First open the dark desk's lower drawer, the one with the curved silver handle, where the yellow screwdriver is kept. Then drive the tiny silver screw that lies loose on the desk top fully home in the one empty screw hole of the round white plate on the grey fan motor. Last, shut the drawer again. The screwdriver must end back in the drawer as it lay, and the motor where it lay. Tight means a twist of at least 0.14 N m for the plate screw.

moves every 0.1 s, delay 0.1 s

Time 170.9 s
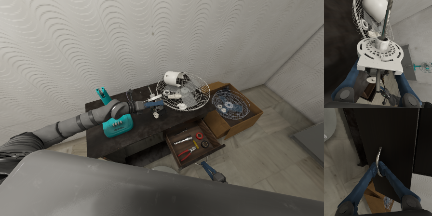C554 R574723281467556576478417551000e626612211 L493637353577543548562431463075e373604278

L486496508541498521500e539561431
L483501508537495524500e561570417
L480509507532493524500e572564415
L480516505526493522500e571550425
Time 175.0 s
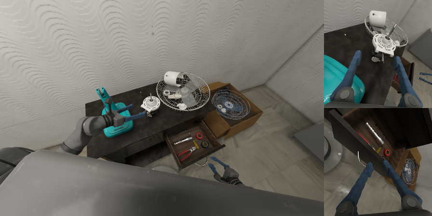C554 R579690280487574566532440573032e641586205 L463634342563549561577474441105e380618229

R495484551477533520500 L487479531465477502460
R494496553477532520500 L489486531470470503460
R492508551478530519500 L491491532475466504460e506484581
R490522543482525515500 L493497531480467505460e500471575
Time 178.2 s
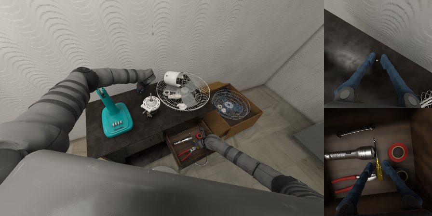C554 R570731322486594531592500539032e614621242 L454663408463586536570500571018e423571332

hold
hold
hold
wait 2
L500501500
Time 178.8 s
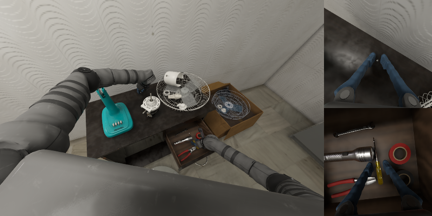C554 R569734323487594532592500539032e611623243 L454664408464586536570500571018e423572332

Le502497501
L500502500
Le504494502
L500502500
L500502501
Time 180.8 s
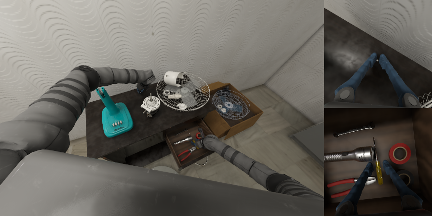C554 R569734323487594532592500539032e611623243 L454664408464586536570500571009e424570333

hold
R500500500500500500468 L500500500500500500503
L500500500500500500503
L500500500500500500503
L500500500500500500503
L500500500500500500496
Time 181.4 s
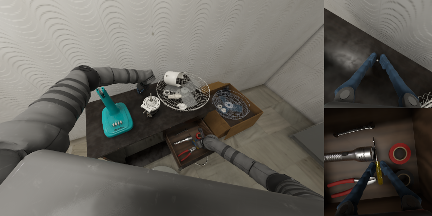C554 R569734323487594532592500539014e611623243 L454664408464586536570500571012e424570333

hold
hold
hold
hold
L500500500500500500497
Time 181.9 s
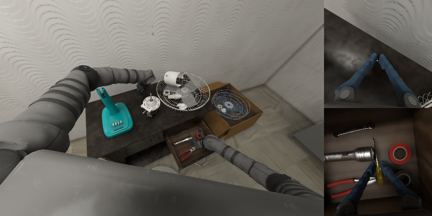C554 R569734323487594532592500539013e611623243 L454664408464586536570500571007e424570333

hold
hold
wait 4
R501492497 L500493500
R502483494 L500485500
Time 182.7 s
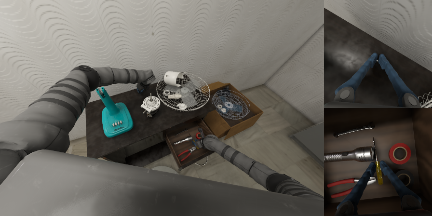C554 R569734323487594532592500539013e611623243 L454664408464586536570500571005e424570333

R504470490 L500473500
R506460488 L500466499
R505451489 L500461496
R504443492 L501458492500499500500
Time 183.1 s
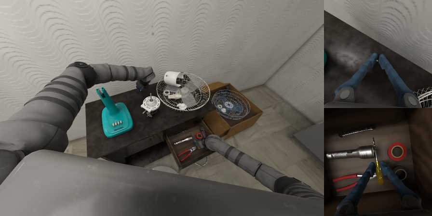C554 R570726320487594532592499539013e616620240 L454658408464586536570500571005e422565333

R502434495e529473491 L502451482500492500500
R501425498e529470494 L503445471499485500500
R500419500e528468497 L504438462499479499500
R500416500 L504435457499477499500
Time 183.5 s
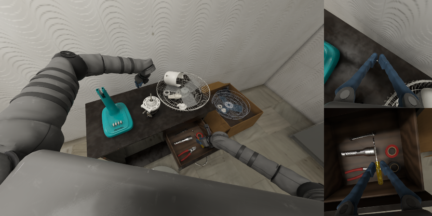C554 R571706318487594532592499539013e626611236 L454643403462586535566499575005e418555334

R499416500 L504433455499476499500
R499416500 L506434452498476499500
R497416503 L510438448498474499500
R495416507 L516446443498472499500
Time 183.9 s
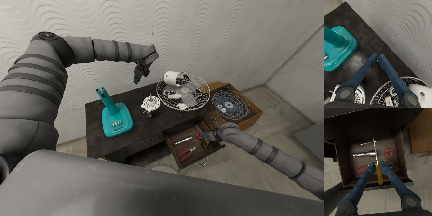C554 R571679318487594532592499539013e634600237 L456622390456587524546498589005e415541333

R490418513499500501500 L526461438498472499500
R486422520500502504500 L536478435498473499500
R481431524502508514500 L541495435498473499500
R478440527504514524500e505489501 L541508440498474500500
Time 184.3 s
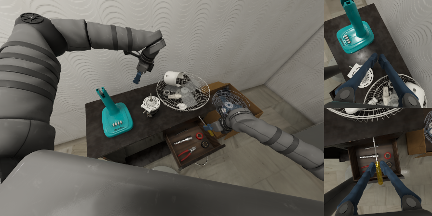C554 R569653322486593533592500539013e639591243 L462607371453588510518498598005e418532332

R475447531507519533500 L532521455498481500500
R473452534508521537500 L520532471
R471454539509522539500 L510539486
R470456542509523539500 L504541494
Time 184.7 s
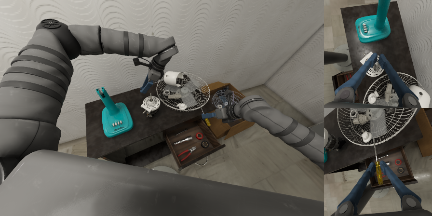C554 R561635331466584542594527522013e640589243 L473612355452588498495499600005e425537334

R468457545509523539500 L502537498
R467457546509523539500 L500529500
R466457547509523540500e468550501 L500519500
R467458547509523540500e454561503 L500509500500500499500
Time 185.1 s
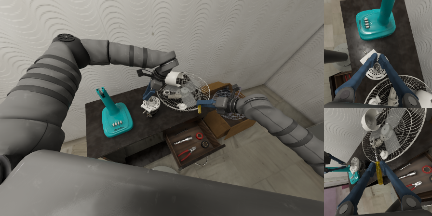C554 R551621345448561560578562505013e637595242 L474624354452588497494500600005e427546335

R468458548509524539500
R468458547509524539500
R469458547509524539500
R471460546509524538500e384572508
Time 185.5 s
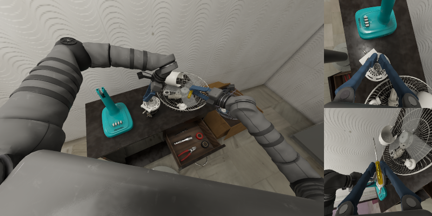C554 R540607360445531577545589496013e620615244 L474626354453588497494500600005e427547335

R475466539507521533500
R481474531505518527500
R489484519503512517500
R494492510
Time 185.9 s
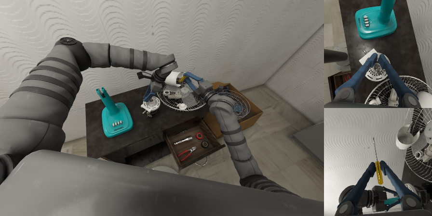C554 R532596373457505590508600498013e588634247 L474626353453588497494500600005e427547335

R498497504501503503500
hold
hold
hold
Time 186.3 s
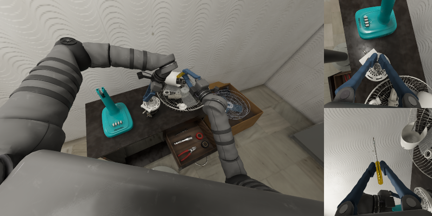C554 R531594376462500593500600500013e578637248 L474626354453588497494500600005e426547335

L500503501
R499500500 L500506501500501500500
L499510502
L499513501500502500500
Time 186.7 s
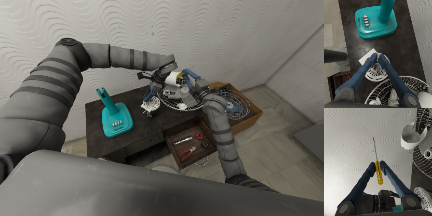C554 R531594376462500593500600500013e578637248 L474627354453588497494500600005e427548335

L499513501
L500512500
L500509500
L500507500
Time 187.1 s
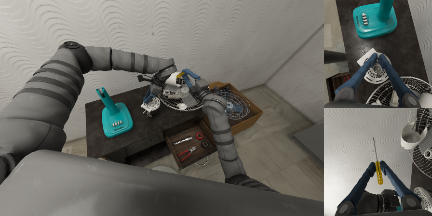C554 R531594376462500593500600500013e578637248 L474631354453588498496500600005e427550335

L500506500
L500505500
L500505500
hold
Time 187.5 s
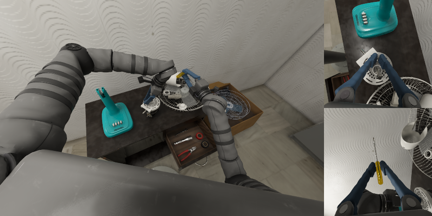C554 R531594376462500593500600500013e578637248 L474633354453588498496500600005e427552335

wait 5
L500500500
hold
hold
hold
L500500500500500500507
hold
hold
hold
hold
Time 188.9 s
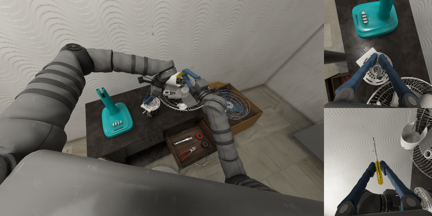C554 R531594376462500593500600500013e578637248 L474633354453588498496500600006e427552335

hold
hold
L500499500
L499497500500500500519
R500499500496499502500 L499490500
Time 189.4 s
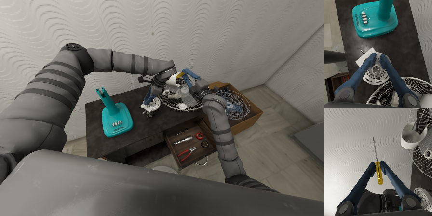C554 R531594376462500593500600500013e578637248 L474633354453588498496500600013e427552335

R500498501491498504500 L500482500
R499496503482497507500 L500464500
R499495505474495510500 L501445500
R498493506468494513500 L508435503501505495500
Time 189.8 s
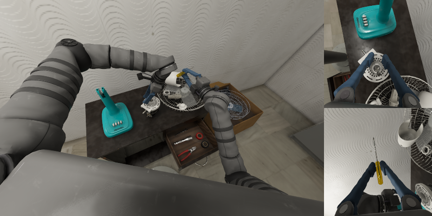C554 R531593376460509591495599488013e579636251 L474626354453588498496500600032e426548335

R498493505466493514500e511472556 L520436505502512489500
R498492505465493514500e514466557 L532446509504518480500
R498492504464493513500e517461556 L542454512506521473500
R499492504468494512500 L549457515509521468500
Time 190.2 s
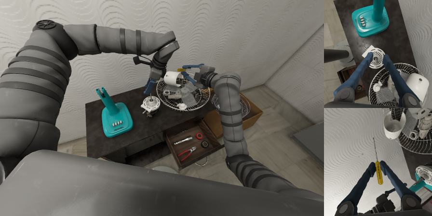C554 R530591378450533580482586453013e582628267 L480606356466594506509497600032e423536334

R500493503473495510500 L553454517512520464500
R500495501482496507500 L557450518516519464500
L559447520520517465500
R500499500496499501500 L558449520524516466500
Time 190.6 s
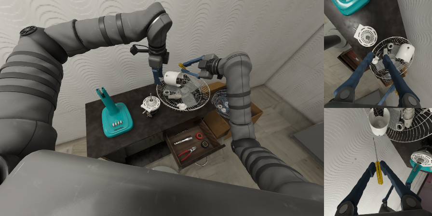C554 R529589379442548566476567430013e587617280 L497592361506597522526477594032e413539332

L554452519526515467500
L544460516525512471500
L533468512521510475500
L522479507515506483500
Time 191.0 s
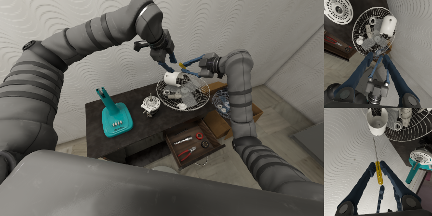C554 R530589379441549564477566428013e588616281 L514577367541581542527445579032e408547331

L511489504
hold
L502499501501501498500
hold
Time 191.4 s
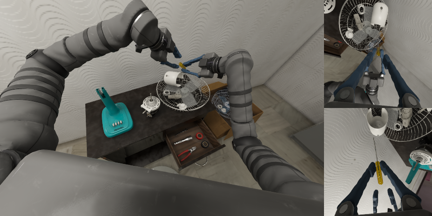C554 R530589379441549564476566428013e588616281 L518573368552571548523435572032e405553330

L500500500
hold
L502502501
L507509506
L512516510
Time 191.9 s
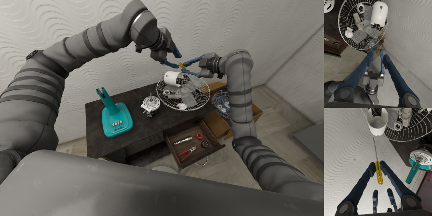C554 R530589379441549564477566429013e588616281 L518573368552571548523434572032e405554329

L516521514
L517522515
L517522516501500500500
L516521514501500500468
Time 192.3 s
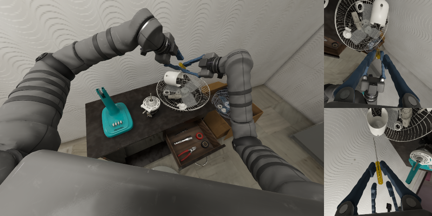C554 R530589379441549564476566429013e588616281 L522579372552571547523435572032e409557331

L511514510
L506507505
hold
hold
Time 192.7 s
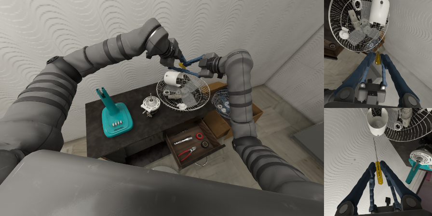C554 R530589379441549564477566429013e588616281 L526584376552570548523434572032e413560332

hold
R500500500
hold
hold
hold
R500500500500500500526
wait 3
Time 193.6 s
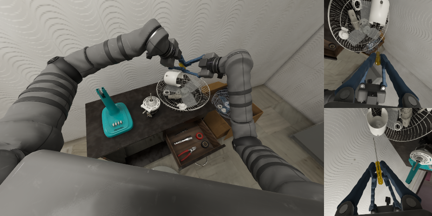C554 R530589379441549564477566428013e588616281 L527584376552570548523434572014e413560332

hold
hold
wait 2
R502498498
R509493491
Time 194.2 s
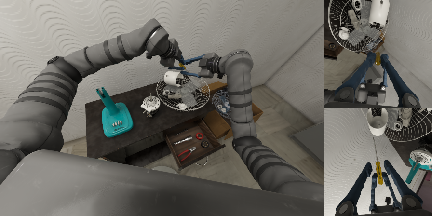C554 R530589379441549564477566429040e588616281 L526584376552570548523434572014e413560332

R516490479500501500500
R522493463501503498500e524505479
R520505451502505494500e524513468 L497500498499499501500
R510525446503506488500e514522459 L486500494497495505500
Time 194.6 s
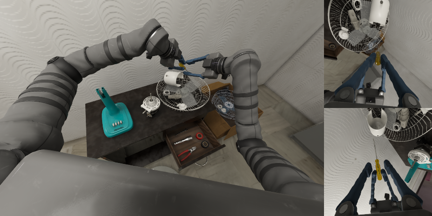C554 R534587374442549565476566429040e593616278 L526584376552570548523434572014e413560332

R498544447503506482540e504527457 L471499488494489510500
R487555451504503474540e495525463 L451496481488482516500
R480558456504499468540e491520473 L437494476482477520500
R476554463505493463540e489512486 L433493475475475519500
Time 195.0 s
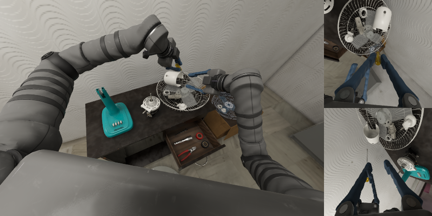C554 R535597357456555571483572433040e595624265 L519584373542577549521440577014e411555332

R474548468505489460540 L435494475469474517500
R471542472507486460540 L440496475466473513500
R468536474509484460527 L442495475466472510500
R465532473513484462500 L439491471469470508500
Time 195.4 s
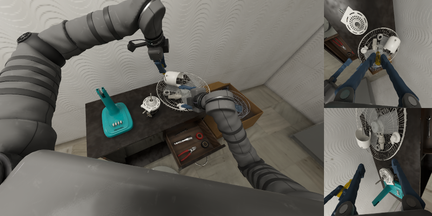C554 R527614346475566571521576438099e592627262 L498582365515594531506468595014e409541331

R461528472516484463500 L439491471474471507500
R458526470521485465500 L451503475482477506500
R456525471524486467500 L468520482488484505500
R456526474526486468500 L485537490
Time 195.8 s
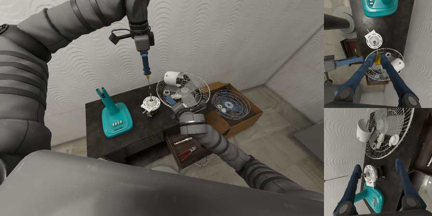C554 R515623338489561579561566457110e588628262 L480580357502600505477496597014e402537327

R456528479527486469500 L496543496
R457531484527485468500 L502540498
R459533489526485468500 L504531500
R462535494524485467500e482489528 L503518500
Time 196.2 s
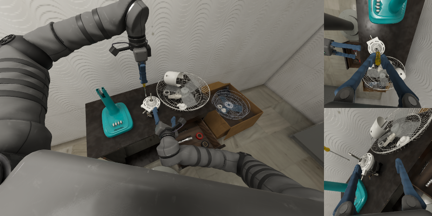C554 R501632331495538592587548485110e585628265 L476593355498600499470501595014e400543327

R466534497522486468500 L501509500
R472529500519488472500
R479523500514490478500
R487514500
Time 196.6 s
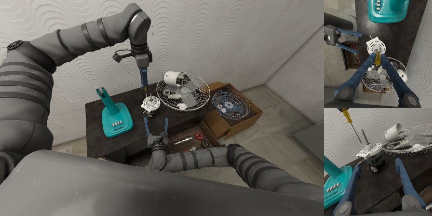C554 R489643329490516598599515507110e578625273 L477597355498600499470501595014e401546327

R494507500503497493500
hold
hold
hold
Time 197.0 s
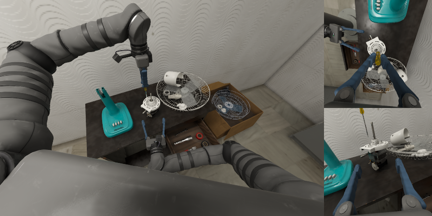C554 R486647329487511599599502513110e576624276 L477597355499600499470501595014e400546327

R498501509
R497502519
R495503533
R494504543e491485522
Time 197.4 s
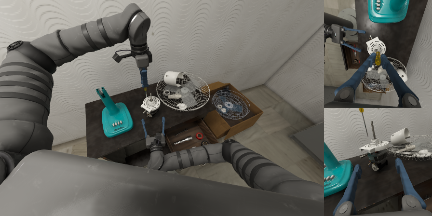C554 R485647333487511599599502513110e575623277 L477597355499600499470501595014e400546327

R493504550e488482525
R492505552e487481525
R494504547499500501500e488483521
R495503539e489486517
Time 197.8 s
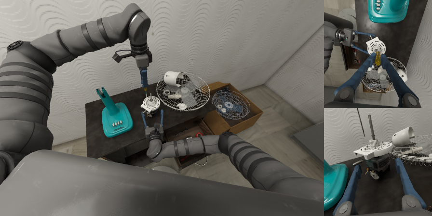C554 R483649348487510599599502513110e572619284 L477597355499600499470501595014e400546327

R496503530
R497502521499500500460
R499501513500500500460
R500501506500500500460
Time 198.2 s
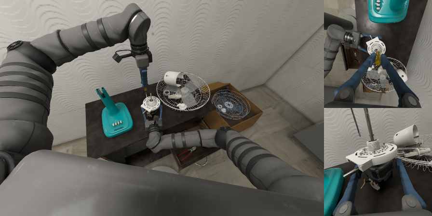C554 R482649358488511599599503512110e569615288 L477597355499600499470501595014e400546327

R500501502500500500460
R499501500500500500460
R499501500500500500490
R499501500500500500490
R500501500500500500490
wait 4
L499505500500487500500
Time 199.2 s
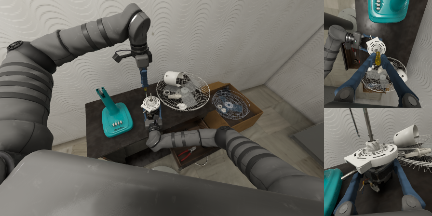C554 R482649359488511599599503512092e569614289 L477597355499600499470501595014e400546327

L500510501500474501500
L500514499501463501500
L501514500501462501500
L500510499501472500500
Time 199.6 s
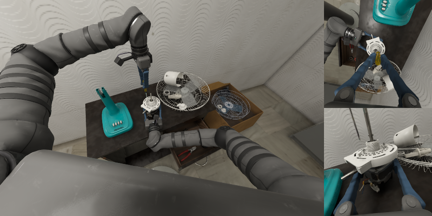C554 R482649359488511599599503512092e569614289 L477600355498600499450500587014e401549328

L500506501500484500500
hold
hold
hold
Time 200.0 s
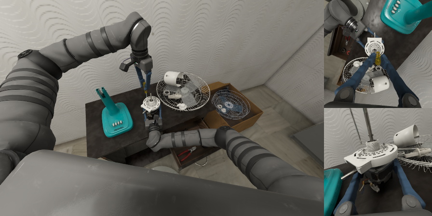C554 R482649359488511599599503512092e569614289 L477602355498600499431500572014e401553328

hold
L500502499
L499504499
L499507499
L499509500500501500500
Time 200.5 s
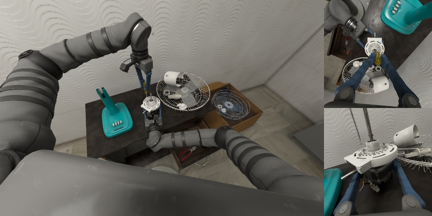C554 R482649359488511599599503512092e569614289 L477603355498600499430500572014e401553328

L500507500500505500500
L500505500500511500500
L500505500500520500500
L501505500500527500500
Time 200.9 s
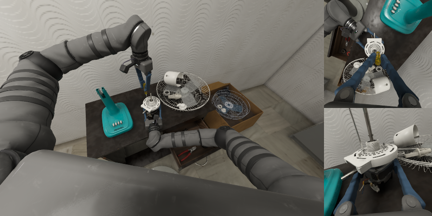C554 R482649359488511599599503512092e569614289 L477604355498600499434500575014e401553328

L499505500500535499500
L499505499500542499500
L499505500499550499500
L500505500499556500500
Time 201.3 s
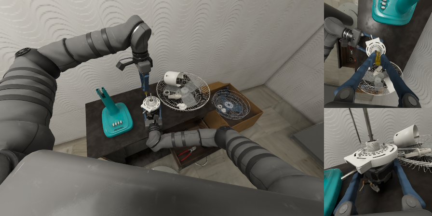C554 R482649359488511599599503512092e569614289 L477604354498600499463500593014e400551327

L500506500499562500500
L500506500499567500500
L499506500499570499500
L499506500499572499500
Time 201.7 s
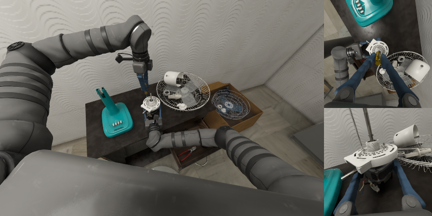C554 R482649359488511599599503512092e569614289 L477604354498600499526501596014e400546327

L500506500499572500500
L500506500499572500500
L501506500499572500500
L501506500499572500500
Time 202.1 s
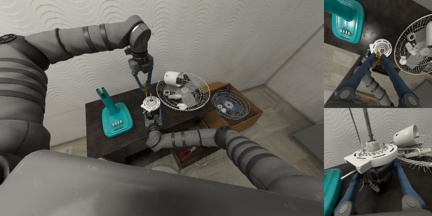C554 R482649359488510599599503512092e569614289 L477604354499600499587502550014e399541327

L501506500499572500500
R499501501 L501506500499572500500
R499501501499500499500 L501506500499572500500
L500506501498572499500
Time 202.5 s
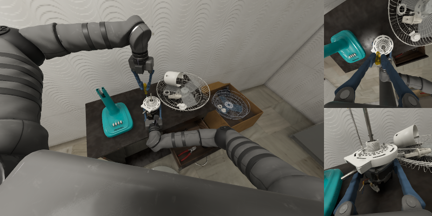C554 R482649359488510599599503512092e569614289 L477604354498600499596501473014e400537326

L499506500498572499500
L499506500498572499500
L500506500498572499500
L499506499499572499500
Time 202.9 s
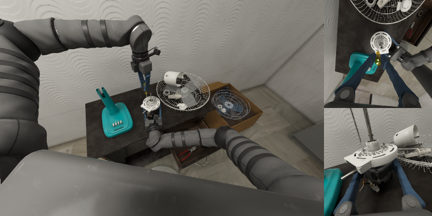C554 R482649359488511599599502512092e569614289 L477604355498600499549500413014e400533326

L500506500498572499500
L499506499499572499500
L500506500498572500500
L499506500499572499500
